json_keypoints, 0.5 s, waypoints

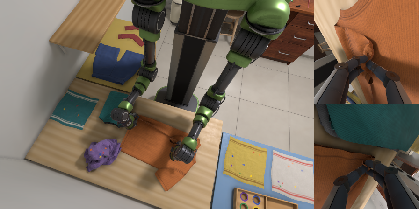R 384 -230 34, -57 5 -82, -75 -44 50, 0, tips 0 -6 147, 12 6 148, -12 5 148. L 474 94 42, -57 5 -82, 73 -44 -53, 0, tips 0 6 146, 12 -6 148, -12 -5 147. Base. Camera 685 5 1081, -39 -11 -91, -31 95 1
{"right": {"points": [452.9, -235.7, 132.2, 391.8, -225.9, 28.9, 376.8, -234.6, 38.9], "thumb": [0.0, -5.8, 146.7], "index": [11.5, 5.6, 147.8], "middle": [-11.5, 5.3, 148.1]}, "left": {"points": [542.4, 89.0, 140.1, 481.4, 90.1, 36.3, 466.8, 98.9, 46.9], "thumb": [0.0, 6.0, 146.3], "index": [11.5, -6.4, 147.7], "middle": [-11.5, -4.9, 147.3]}, "base": [0.0, 0.0, 0.000]}

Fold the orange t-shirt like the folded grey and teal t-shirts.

{"right": {"points": [462.4, -237.1, 129.3, 401.2, -227.2, 26.1, 386.2, -236.0, 36.1], "thumb": [0.0, 11.0, 137.9], "index": [11.5, -7.4, 141.7], "middle": [-11.5, -8.7, 141.9]}, "left": {"points": [559.4, 87.9, 136.3, 498.5, 88.9, 32.4, 483.7, 97.8, 43.1], "thumb": [0.0, -19.0, 131.8], "index": [11.5, 14.3, 136.8], "middle": [-11.5, 14.5, 137.5]}}
